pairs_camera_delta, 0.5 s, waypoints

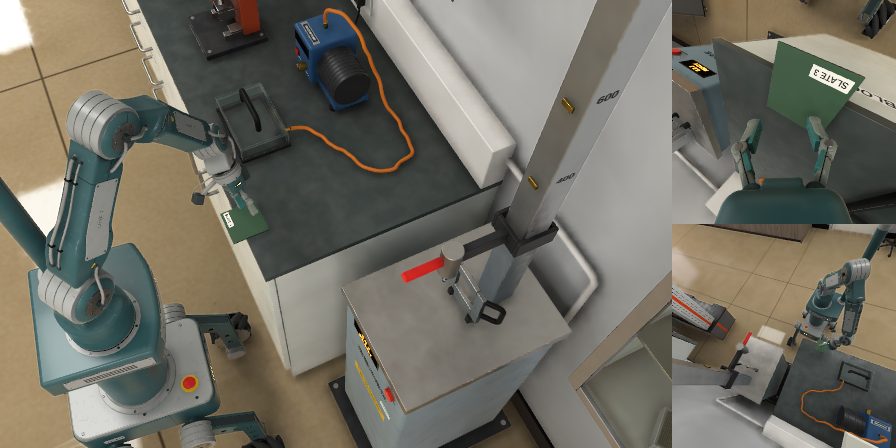R -214 -38 1631, 36 74 57, -60 -29 75, 50. Base. Camera 1439, 0 -50 -86

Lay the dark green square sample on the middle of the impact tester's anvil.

position x=-50 y=+11 z=-16 rotation rx=-23.2 ry=+6.0 rz=-24.0 | base forward=+0 left=+0 turn_left=+0.0
